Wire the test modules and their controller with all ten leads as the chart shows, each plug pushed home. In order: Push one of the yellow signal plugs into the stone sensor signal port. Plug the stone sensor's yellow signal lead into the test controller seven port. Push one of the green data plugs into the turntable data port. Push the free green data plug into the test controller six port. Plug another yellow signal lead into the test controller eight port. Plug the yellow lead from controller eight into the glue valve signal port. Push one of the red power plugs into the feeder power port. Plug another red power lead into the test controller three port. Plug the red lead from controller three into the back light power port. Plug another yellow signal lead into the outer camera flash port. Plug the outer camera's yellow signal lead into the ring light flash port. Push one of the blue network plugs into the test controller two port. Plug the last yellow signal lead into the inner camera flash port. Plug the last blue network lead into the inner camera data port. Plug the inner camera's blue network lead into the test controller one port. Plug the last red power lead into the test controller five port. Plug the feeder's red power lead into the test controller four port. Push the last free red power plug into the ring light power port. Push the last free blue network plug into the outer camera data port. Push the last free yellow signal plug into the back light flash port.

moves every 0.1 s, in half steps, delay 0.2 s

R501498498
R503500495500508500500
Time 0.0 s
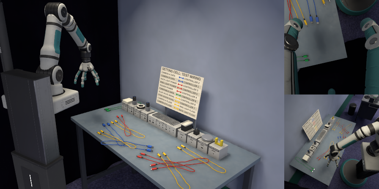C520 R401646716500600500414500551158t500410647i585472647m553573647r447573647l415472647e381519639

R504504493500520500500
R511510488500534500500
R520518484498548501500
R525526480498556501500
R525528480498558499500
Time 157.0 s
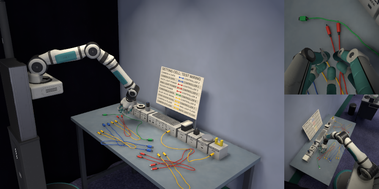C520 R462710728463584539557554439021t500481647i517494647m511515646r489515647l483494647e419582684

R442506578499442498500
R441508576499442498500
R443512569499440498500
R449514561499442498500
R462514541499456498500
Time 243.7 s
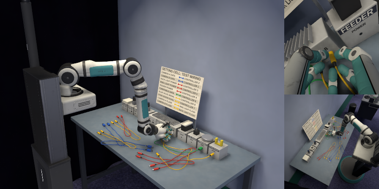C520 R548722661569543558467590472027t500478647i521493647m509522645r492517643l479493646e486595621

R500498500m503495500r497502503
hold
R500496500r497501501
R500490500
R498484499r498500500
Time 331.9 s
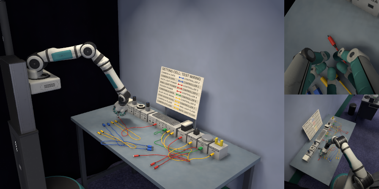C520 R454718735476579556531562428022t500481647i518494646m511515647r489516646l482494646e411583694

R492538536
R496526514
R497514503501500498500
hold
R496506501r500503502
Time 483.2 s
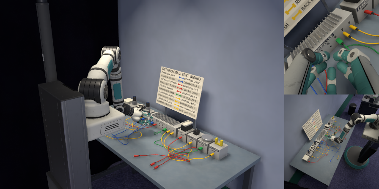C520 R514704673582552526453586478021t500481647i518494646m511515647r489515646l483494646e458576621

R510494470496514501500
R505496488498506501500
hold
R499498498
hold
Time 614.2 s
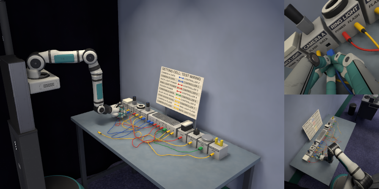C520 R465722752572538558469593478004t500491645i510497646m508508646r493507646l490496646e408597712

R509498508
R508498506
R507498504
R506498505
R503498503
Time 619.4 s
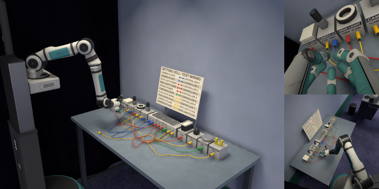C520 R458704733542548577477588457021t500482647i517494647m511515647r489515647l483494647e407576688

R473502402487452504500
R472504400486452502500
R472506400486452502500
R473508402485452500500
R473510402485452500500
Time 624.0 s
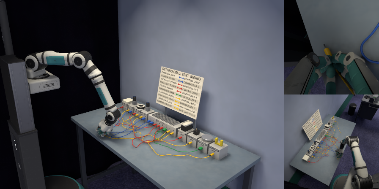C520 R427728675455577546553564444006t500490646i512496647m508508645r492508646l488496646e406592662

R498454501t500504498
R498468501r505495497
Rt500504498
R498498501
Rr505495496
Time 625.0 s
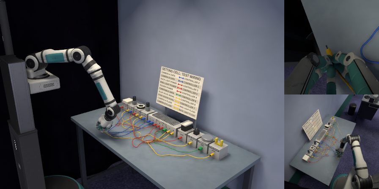C520 R427720675455576546552564444007t500490646i511496647m508509646r492509646l489497647e405584663

R471474569502508499500
R471472576501510502500
R472476580501514502500
R474480581502516501500
R477486582502518501500
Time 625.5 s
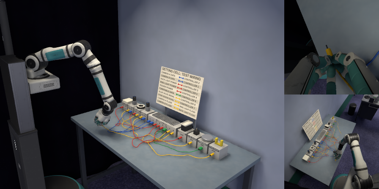C520 R421715690458576549549565442005t500491646i511497646m508509646r493509646l489497646e405575670

R481488583502520501500
R486488586504524501500
R490490584504526501500m495496497
R490492584504526499500
R494494585502528499500
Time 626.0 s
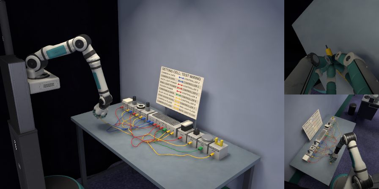C520 R417711713466575557537566435005t500491646i511497646m508509646r493509646l489497646e404568681

R496496585502528501500
R499498586504528501500
R499498586504526501500
R501498585502526501500
R505498586503526503500
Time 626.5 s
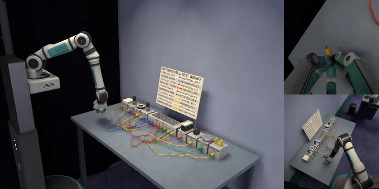C520 R416710736481573565520568429005t500491646i511497646m508509646r493509646l489497646e403565694

R507498586504526505500
R508498583504524505500
R508498569503520503500
R506498548502514501500
R503498524502508501500
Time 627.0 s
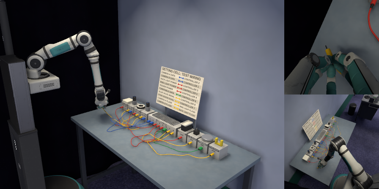C520 R418710759493572569500570428005t500491646i511497646m508509646r493509646l489497646e401566710

hold
hold
hold
R509498503502512501500
R520500511505526503500
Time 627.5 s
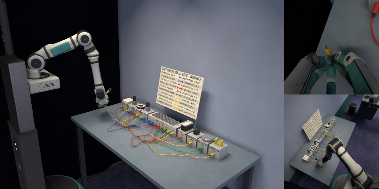C520 R419710766497571571495570429005t500491646i511497646m508509646r493509646l489497646e400566715

R532502517508542506500
R543502518511552507500
R550504514511558507500
R554510507512558507500
R559520495514556504500
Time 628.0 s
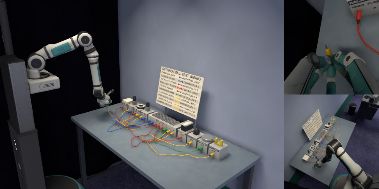C520 R427710769514567573473573438005t500491646i511497646m508509646r493509646l489497646e400568717

R563528487514554504500
R563534487515550508500
R560538492517544509500
R548532498515532508500
R532524501511520507500
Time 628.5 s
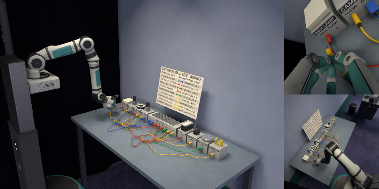C520 R444717768544561566444576468005t500491646i511497646m508509646r493509646l489497646e402578721

R515512502507510504500
R504502499
R499498498500500500500
hold
hold
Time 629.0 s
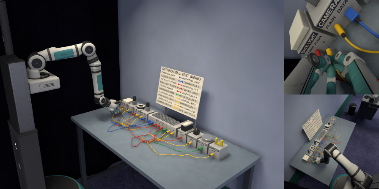C520 R452722768552558563436575485005t500491646i511497646m508509646r493509646l489497646e404586722

R506498507494494495500
R515498514489488491500
R515500514491490492500
R509498510
R506498505
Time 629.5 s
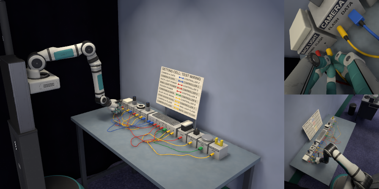C520 R453722770551559563439576479005t500491646i511497646m508509646r493509646l489497646e403585723

R507496504500500500500
R505498503
hold
Ri492502496
hold
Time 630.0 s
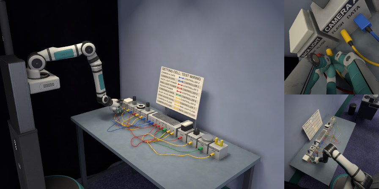C520 R455722771550559563440576476005t500491646i511497646m508509646r493509646l489497646e403586723

R502498501501500498500
R502498501508504491500
R502498501514506483500
R502498501518508478500
R505500503519508480500
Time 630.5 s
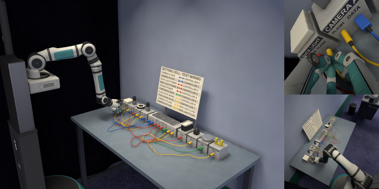C520 R455722772553555564442579480005t500491646i511497646m508509646r493509646l489497646e403587724

R507498504511504486500t500505497i492503495m495495496l508502495
R510496505504502493500t500506497i490503494m494494495r506493495l510503494
R513494509i489503494m493493495r507492495l511503494
R516494510t500507496i488503493m492492494r507491493l512503493
R518492511t500508495i487504492m492491493r508490492l513504492
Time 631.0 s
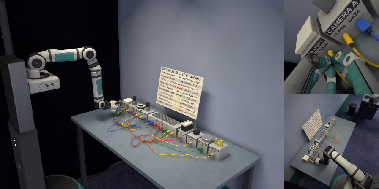C520 R456723772562543566451587489005t500492645i510497646m508509645r493509646l490497646e404595725

R520490513m492490493
R521490515t500507496
R519492513t500507496
R519490513l513503492
R513492509t500506497i489503493m492492494r508491494l511503493
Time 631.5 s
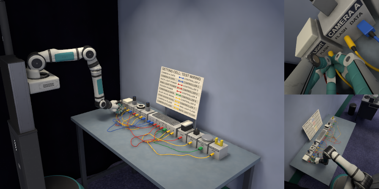C520 R458722773561543566451586489005t500493645i510498646m509509646r492509645l490498646e404595725

R508494506t500503499i493501496m494495497r505494497l507501496
R501498502
R498500499t500503498
R494500495i492502496m494494496r506493496l508502496
R494500495502500499500t500498501i499500501m497499501r502500501l501500501
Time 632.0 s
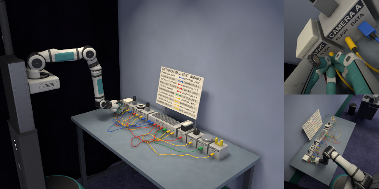C520 R458722773562543566451587489006t500492646i511497646m509509646r492509646l489497646e404595725

hold
Rm496499500r503500500
Rm495498499
Rt500499499i499501498m495500498r503500499l501501498
R500498500t500496499i502500498m497503498r501503499l498500498
R501498502t500493500i506499499m500507498r499507499l494499499
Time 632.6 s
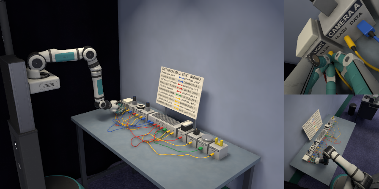C520 R457722773562542566452587490008t500489647i512496648m509509648r492509648l488496648e404595725

R501498502t500490500i509498499m503511498r496511498l492498499
R501500502m503511499r495512499l492498500
Ri505498500m503510500r495511500l495498500
R500498500m503505500
Rm502499501r497505501
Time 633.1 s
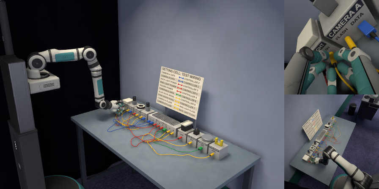C520 R458722774562542566452587490027t500479646i520494646m511519645r488518645l480494646e404595725

Rm501497501r498503501
R500498500m500497501r498501501
Rr499500501
R499492498r499499502
R501484496
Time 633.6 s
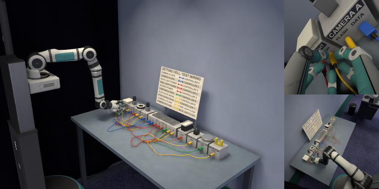C520 R458722774562542566452587490032t500478646i521493646m514519646r485522646l479493646e404595725

R499474490r500498501
R493466483t500501500i499500500m499499500l501500500
R482454476t500504500i496501500m498496500r503495499l504501500
R472446471499496498500t500497500i502499500m501502500r500499499l498499500
R475448474494482495500t500493500i506498500m504505500r498503499l494498500
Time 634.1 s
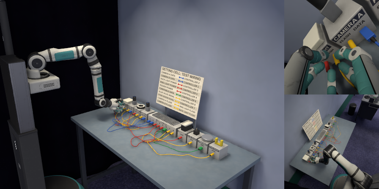C520 R457716771562542566452587490030t500478646i521493646m513518646r485520647l479493646e404590724

R482456482489464493500t500489500i510497500m506509500r495507500l490497500
R489464484483452486500t500489500i511497500m507509500r494509500l488497500
R489468484482448482500t500489500i512496500m507510500r493510500l488496500
R490470486481448479500t500489500i512496500m507510500r493510500l488496500
R493474490480446477500t500489500i512496500m507510500r493510500l489496500
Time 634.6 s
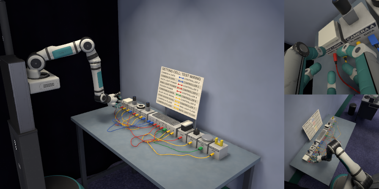C520 R452705766546545577464588470048t500467646i530490646m519526646r481526646l470490646e404577714

R493478492480446477500t500489500i511496500m507510500r493509500l489496500
R493480492480448475500t500489500i511496500m507509500r493509500l489496500
R493480492479450473500t500489500i511497500m507509500r493509500l489497500
R494480493479450473500t500489500i511497500m507509500r493510500l489497500
R494482493479450473500t500489500i511497500m507510500r493510500l489497500
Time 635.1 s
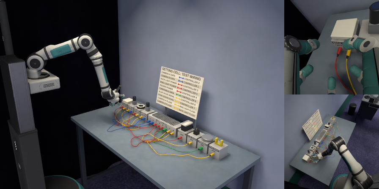C520 R449699764518553583504584446083t500450646i547484646m529540646r471540646l453484647e404570706

R494484493479452473500t500489500i511496500m507510500r493510500l489496500
R494484495477452473500t500489500i511496500m507510500r493509500l488496500
R494484495477452473500t500489500i511496500m507509500r493509500l488496500
R494484495479452473500t500489500i511496500m507509500r493509500l489496500
R493484496479450473500t500492500i509497500m505507500r495507500l492497500
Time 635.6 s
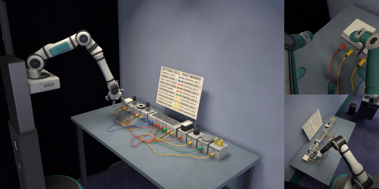C520 R447695762497567574549565443119t500432647i564479647m540555647r460554647l436479647e401564706

R493484498479450473500t500495500
R493486498479452473500
R493486498479452473500
R493486498478450475500
R493486498478450475500
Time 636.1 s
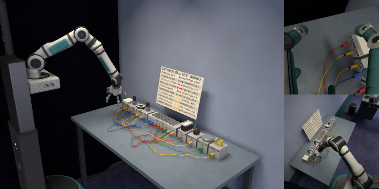C520 R445692761487582556585538464139t500422647i574476647m545563647r454562647l426476647e397558710

R493488498480450475500
R493488496480450475500
R491488497480450477500
R493488498480450477500
R493488498479450479500
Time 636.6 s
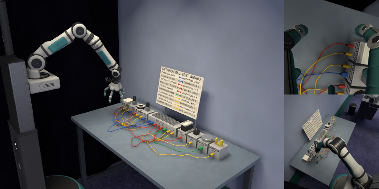C520 R444690760487594532599513503139t500422647i574476647m546563647r454562647l426476647e392553716

R493488498479448479500
R493490498481448479500
R493492498482448480500
R493492498482450482500
R495494497485460486500
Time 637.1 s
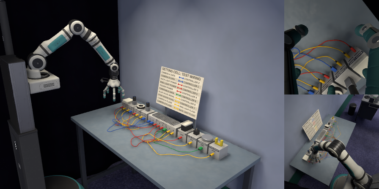C520 R443688759496599511588498548139t500422647i574476647m546563647r454562647l426476647e386548722

R497498497489472491500
R499498498494484493500
hold
hold
hold
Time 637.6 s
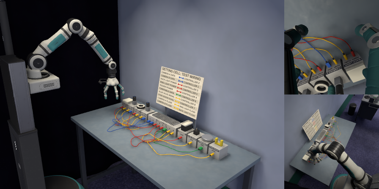C520 R442687759504600500570497571139t500422647i574476647m546563647r454562647l426476647e383546725

hold
R503488482
R511476466
R529476443
R547484427
R559490420
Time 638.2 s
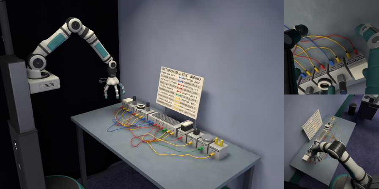C520 R444684754505600500570496571139t500422647i574476647m546563647r454562647l426476647e382545723

R561496419
R562500421
R562502423
R562502423
R562504423
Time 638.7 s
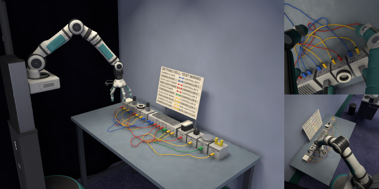C520 R460683733504600501570497571139t500422647i574476647m546563647r454562647l426476647e388547712

R563504425
R564506427
R564506427
R563506425
R563508425
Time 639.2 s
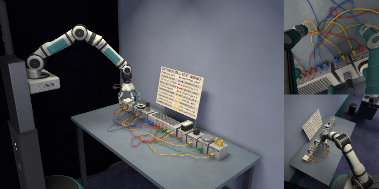C520 R477684713504600501570497571139t500422647i574476647m546563647r454562647l426476647e397555702

R562508429
R550506443
R532504461
R513500481
R503498495
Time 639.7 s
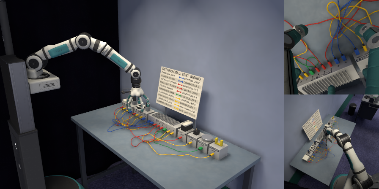C520 R493687696504600501570497571139t500422647i574476647m546563647r454562647l426476647e404567693

hold
hold
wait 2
R496496501
hold
hold
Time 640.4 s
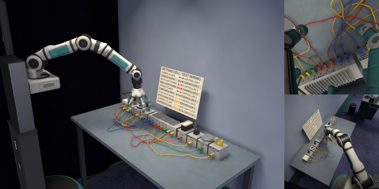C520 R494687694504600500571497571139t500422647i574476647m546563647r454562647l426476647e405570692

hold
R496486487
R500478471
R513484446
R527502429
R535518423
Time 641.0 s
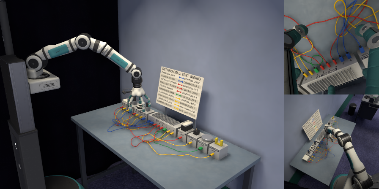C520 R495684690504600500571497571139t500422647i574476647m546563647r454562647l426476647e405568691

R540526425
R541530429
R539532434
R531526449
R522518462
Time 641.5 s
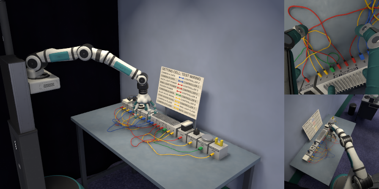C520 R505690670504600501571497571139t500422647i574476647m546563647r454562647l426476647e409584681

R511508480
hold
hold
hold
R479492485
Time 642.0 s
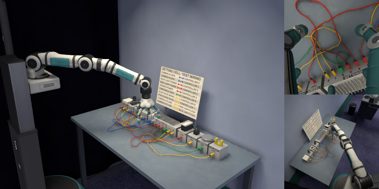C520 R509694663504600501571497571139t500422647i574476647m546563647r454562647l426476647e410601677

R460486470
R449478461
R441478455
R434476449
R430476446
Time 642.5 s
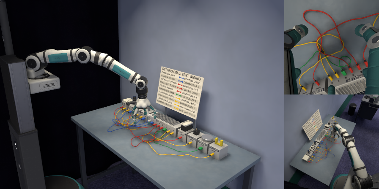C520 R502692657505600500570496571139t500422647i574476647m545563647r454562647l426476647e409587675

R430476446
R429476444
R430476446
R430474446
R430474446
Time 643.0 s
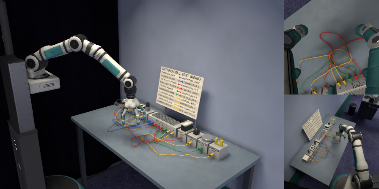C520 R483686643505600501571496571139t500422647i574476647m545563647r454562647l426476647e401567668

R429476444
R434478449
R459484468
hold
R496498501
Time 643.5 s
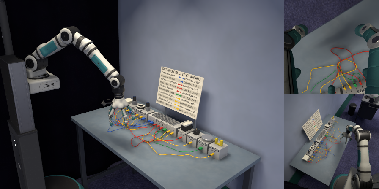C520 R466680629505600501571496571139t500422647i574476647m545563647r454562647l426476647e391554661

hold
R498498501
B500498500
B500494500
B499489500
